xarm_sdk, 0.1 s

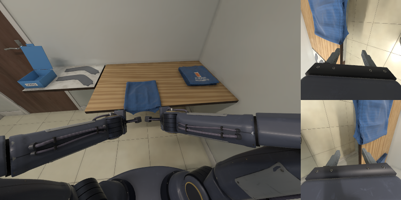R 390 -113 69, 65 -1 -76, 76 0 65, 70. L 392 105 69, 65 0 -76, -76 0 -65, 69. Base. Head -6 45. Camera 52 -9 555, 70 -7 -71, -11 -99 0
right.set_servo_cartesian([390.4, -112.9, 69.3, 139.4, 0.4, 89.4])
right.set_gripper_position(538)
left.set_servo_cartesian([391.8, 104.8, 69.5, -139.5, 0.3, -90.0])
left.set_gripper_position(534)
base.move(0.0, 0.0, 0.0)
head.move(-6.1, 45.1)

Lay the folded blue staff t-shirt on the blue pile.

right.set_servo_cartesian([401.8, -113.1, 61.5, 130.8, 0.2, 89.4])
left.set_servo_cartesian([403.8, 104.6, 61.7, -130.9, 0.4, -90.3])
base.move(-0.3, 0.1, 0.0)
head.move(-6.0, 45.1)
